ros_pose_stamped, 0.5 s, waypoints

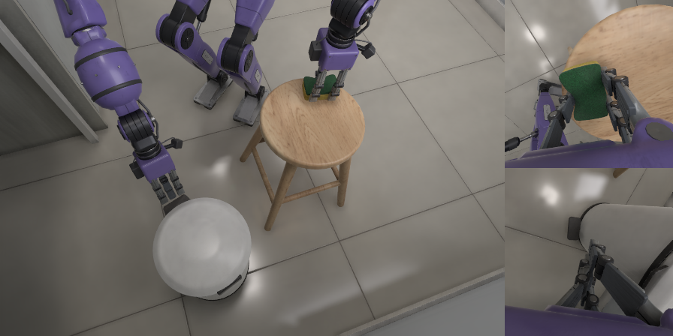R 590 116 287, 25 34 -90, 44 79 42, 0. L 170 387 473, 3 -2 -100, 84 54 1, 49. Camera 775 450 1146, -39 -17 -91, -44 90 3
right_pose: {position: {x: 0.5899, y: 0.1157, z: 0.2870}, orientation: {x: 0.249, y: 0.943, z: 0.203, w: 0.081}}
right_gripper: {position: 0.0000}
left_pose: {position: {x: 0.1701, y: 0.3869, z: 0.4735}, orientation: {x: 0.478, y: 0.878, z: -0.002, w: 0.017}}
left_gripper: {position: 0.0492}

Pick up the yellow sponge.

right_pose: {position: {x: 0.5898, y: 0.1157, z: 0.2870}, orientation: {x: 0.249, y: 0.943, z: 0.203, w: 0.081}}
left_pose: {position: {x: 0.1843, y: 0.3890, z: 0.4962}, orientation: {x: 0.490, y: 0.872, z: 0.007, w: 0.014}}
left_gripper: {position: 0.0472}
